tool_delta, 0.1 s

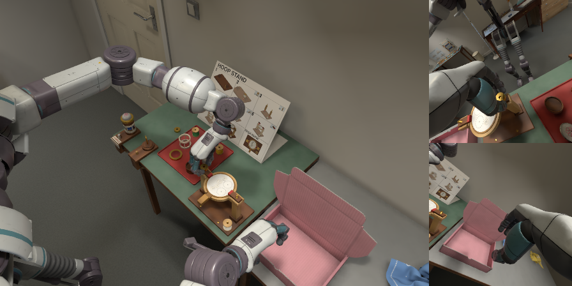R 111 840 369, 31 94 15, 70 -33 64, 56, tips 21 20 153, 30 96 155, 6 96 154. L -66 981 754, -1 100 0, 71 1 70, 21, tips 21 -37 153, 34 -77 154, 9 -79 154. Base. Camera 1164, -2 75 66, 100 3 0

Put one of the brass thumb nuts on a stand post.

R499500500500500500499t500500500i500500500m500499500 L500500500500501500485t500494498i499503499m500503499 B500500500
